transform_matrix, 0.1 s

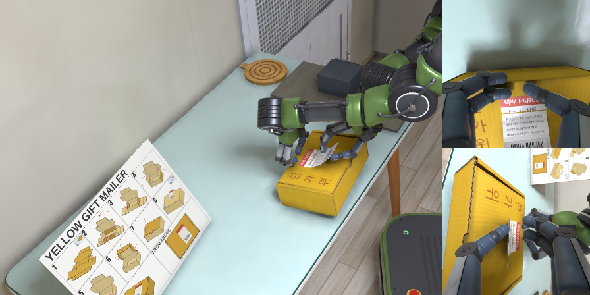R 423 113 149, 77 23 -60, 63 -12 76, 22, tips 0 -20 146, 12 19 146, -12 19 146. L 522 67 80, -3 -5 -100, -50 -86 6, 18, tips 0 18 129, 12 -21 132, -12 -14 130. Base. Camera 414 1184 1114, 21 -73 -65, -98 -15 -14
right matrix: -0.106 0.634 0.766 0.423 0.965 -0.121 0.233 0.113 0.240 0.764 -0.599 0.149; gripper: 0.022; thumb: 0.000 -0.020 0.146; index: 0.012 0.019 0.146; middle: -0.012 0.019 0.146
left matrix: 0.867 -0.498 -0.034 0.522 -0.499 -0.865 -0.053 0.067 -0.003 0.063 -0.998 0.080; gripper: 0.018; thumb: 0.000 0.018 0.129; index: 0.012 -0.021 0.132; middle: -0.012 -0.014 0.130
base: 0.000 0.000 0.000

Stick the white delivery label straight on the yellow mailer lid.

right matrix: -0.106 0.636 0.764 0.425 0.965 -0.121 0.234 0.113 0.241 0.762 -0.601 0.148; thumb: 0.000 -0.020 0.145; index: 0.012 0.018 0.147; middle: -0.012 0.018 0.146
left matrix: 0.866 -0.498 -0.034 0.544 -0.499 -0.865 -0.058 0.058 -0.001 0.067 -0.998 0.072; gripper: 0.021; thumb: 0.000 0.020 0.131; index: 0.012 -0.018 0.131; middle: -0.012 -0.020 0.136
